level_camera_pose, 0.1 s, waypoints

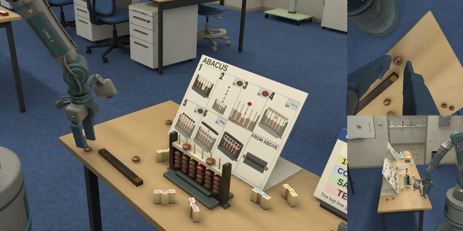R -265 667 1165, 6 99 15, 35 -16 92, 34. Base. Camera 709, 1 45 89, 100 -1 0
R434667541506599515535484592034 B500500500

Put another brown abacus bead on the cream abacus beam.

hold
